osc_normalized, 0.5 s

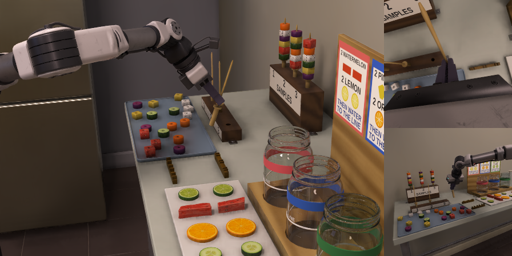R 822 125 137, 57 12 -81, 23 -97 1, 3. Base. Camera 839 -1265 643, -6 92 -39, 100 5 -4

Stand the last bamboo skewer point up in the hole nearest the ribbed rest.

[0.105, 0.388, -0.042, 0.118, -0.476, -0.001, 1.00, 0.000, 0.000, 0.000]
